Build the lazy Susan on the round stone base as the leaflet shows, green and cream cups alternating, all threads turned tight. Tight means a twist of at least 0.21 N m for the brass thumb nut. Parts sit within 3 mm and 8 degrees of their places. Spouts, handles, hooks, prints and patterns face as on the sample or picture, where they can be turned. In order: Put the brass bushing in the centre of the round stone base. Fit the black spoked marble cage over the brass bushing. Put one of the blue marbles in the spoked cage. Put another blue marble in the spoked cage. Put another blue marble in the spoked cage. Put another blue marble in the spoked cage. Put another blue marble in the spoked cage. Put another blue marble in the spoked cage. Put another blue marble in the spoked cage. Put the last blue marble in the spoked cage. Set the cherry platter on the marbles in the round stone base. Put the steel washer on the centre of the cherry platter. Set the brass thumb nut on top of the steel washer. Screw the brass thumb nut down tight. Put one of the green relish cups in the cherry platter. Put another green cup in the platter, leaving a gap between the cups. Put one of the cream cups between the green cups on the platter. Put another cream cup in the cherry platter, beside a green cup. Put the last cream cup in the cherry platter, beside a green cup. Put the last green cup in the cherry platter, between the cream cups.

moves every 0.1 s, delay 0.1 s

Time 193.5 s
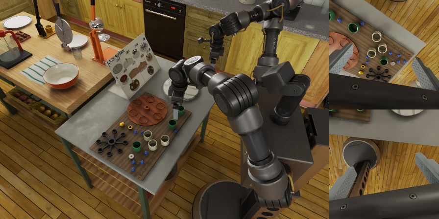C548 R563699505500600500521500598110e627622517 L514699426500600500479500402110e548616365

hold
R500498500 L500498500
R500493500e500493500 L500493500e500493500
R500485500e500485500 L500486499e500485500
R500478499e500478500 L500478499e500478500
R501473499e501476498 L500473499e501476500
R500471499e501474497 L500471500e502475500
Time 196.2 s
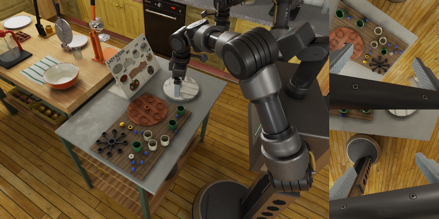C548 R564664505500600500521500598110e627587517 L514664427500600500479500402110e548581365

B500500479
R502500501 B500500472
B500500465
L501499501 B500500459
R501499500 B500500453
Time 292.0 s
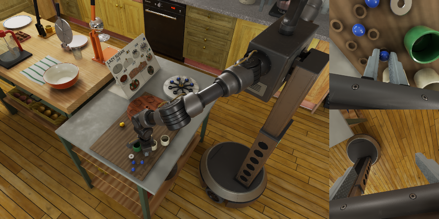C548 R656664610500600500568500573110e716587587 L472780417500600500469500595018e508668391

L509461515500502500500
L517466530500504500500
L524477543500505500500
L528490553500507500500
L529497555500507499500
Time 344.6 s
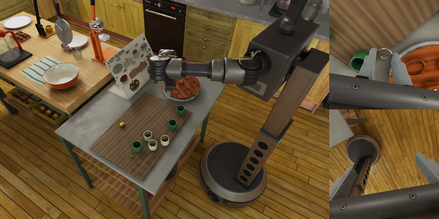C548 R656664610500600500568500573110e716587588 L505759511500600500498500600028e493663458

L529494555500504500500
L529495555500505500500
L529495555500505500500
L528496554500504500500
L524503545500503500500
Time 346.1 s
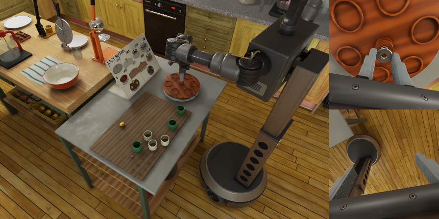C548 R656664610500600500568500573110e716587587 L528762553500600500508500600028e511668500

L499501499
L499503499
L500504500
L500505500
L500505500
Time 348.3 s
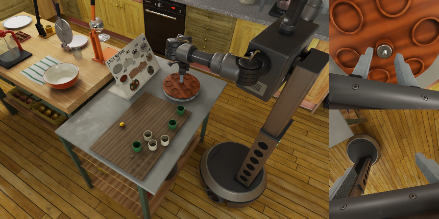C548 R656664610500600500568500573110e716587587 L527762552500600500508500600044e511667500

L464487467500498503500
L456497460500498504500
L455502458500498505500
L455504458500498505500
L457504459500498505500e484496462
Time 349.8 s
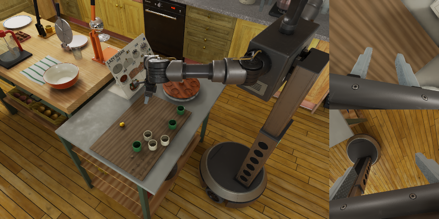C548 R656664610500600500568500573110e716587588 L466760497478597500499500600044e492660446

L456504459500497506500
L455504458500497506500e501501479
L456504459499498505500
L457505460499498505500
L463510466500499504500
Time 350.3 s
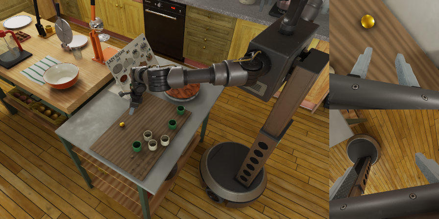C548 R656664610500600500568500573110e716587587 L444762477470595498495500600044e492662435

L471516473500499503500
L483518483
L493516494
L499510500
L501504501
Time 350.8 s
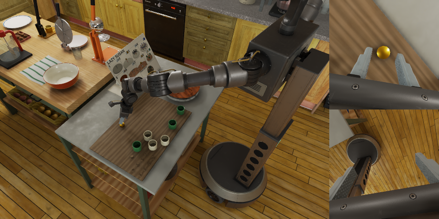C548 R656664610500600500568500573110e716587587 L432769466466594498494500600044e493667433

hold
hold
hold
L500507500
L499515501
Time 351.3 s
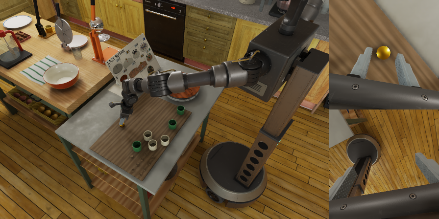C548 R656664610500600500568500573110e716587587 L432770466466594498494500600044e493668434

L500524501
L500526501
L500522500
L500515500
L500507500
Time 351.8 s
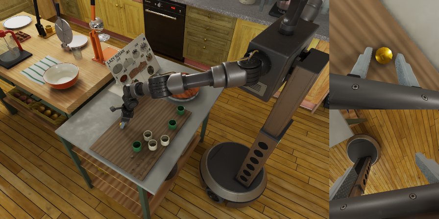C548 R656664610500600500568500573110e716587587 L432780466466594497494500600044e494675438

hold
hold
L500500500500500500481
hold
hold
hold
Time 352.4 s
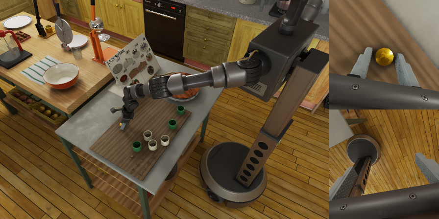C548 R656664610500600500568500573110e716587587 L432782466466594498494500600044e494677439

hold
hold
L500499500500500500493
L500499500500500500504
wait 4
L500491500
L502482501
L509472508
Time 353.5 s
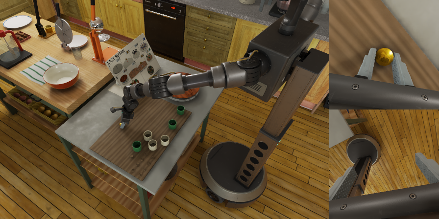C548 R656664610500600500568500573110e716587587 L432780466466594498494500600030e494676438

L518468516500499500500
L530471528e497476498
L538479535500498500500e497483507
L544487540e498490513
L544491541500498499500e498493521
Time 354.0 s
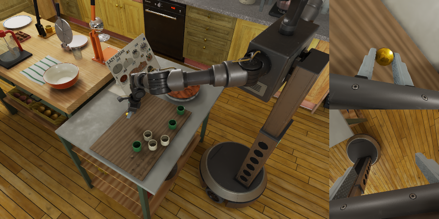C548 R656664610500600500568500573110e716587587 L444768477465594497492500600030e492666435

L544492542e499496527
L544493541500498500500e499497529
L545491541
L545492540
L544490542500499499500
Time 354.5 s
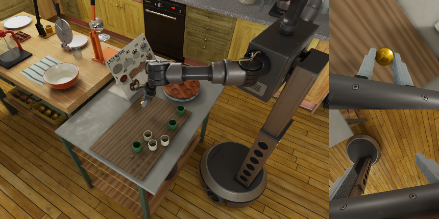C548 R656664610500600500568500573110e716587587 L466764497465594497489500599030e492664447

L544492542500498499500
L544492541
L544492541500498500500e512493552
L545491541e516487556
L545491541500498500500e520484558
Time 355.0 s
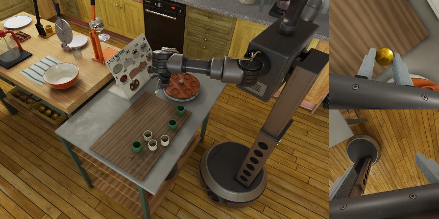C548 R656664610500600500568500573110e716587587 L487759517466594496487499599030e495663468

L545491541e523484556
L545491541500498500500e529484556
L543491540e531484553
L544492540499498500500e533490549
L543492540e538488549
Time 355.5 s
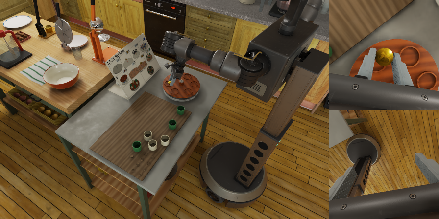C548 R656664610500600500568500573110e716587587 L509755536466594495484500599030e507656495

L542496538500499499500e538492543
Re500500500 L535501533501499500500
L527509525
L515513514
L506516504
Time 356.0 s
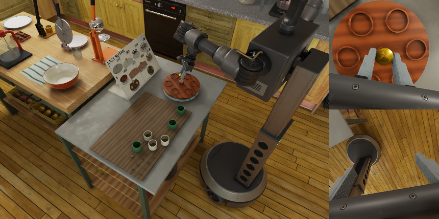C548 R656664610500600500568500573110e716587587 L527756552466594494482500598030e524653514

L500510500
L499504500
hold
hold
hold
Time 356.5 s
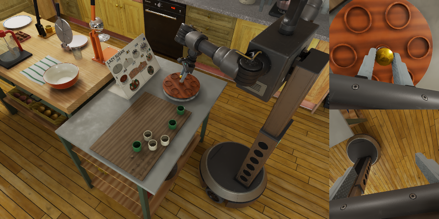C548 R656664610500600500568500573110e716587587 L527759553466594494482500598030e526657516

L500500500
L500502499
L500504499
L500505500
L500505500
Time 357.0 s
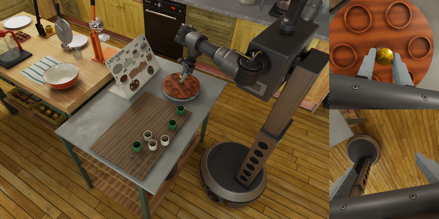C548 R656664610500600500568500573110e716587587 L527761553466594494482500598030e526658516

L501505500
L500505500
L500506500
L500505500
hold
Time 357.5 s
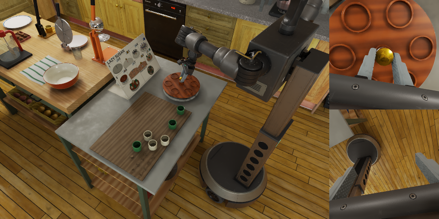C548 R656664610500600500568500573110e716587587 L527763553466594494482500598030e527660516

L500499500
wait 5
L501500499500500500510
L501500499500500500506
hold
hold
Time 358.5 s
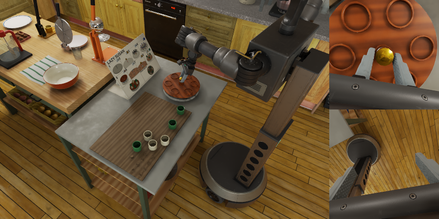C548 R656664610500600500568500573110e716587587 L527763553466594494482500598036e527661516

L500500500500500499500
L500501500501500494500
L500501500502500488500
L500501500503500484500
L500501499504500483500
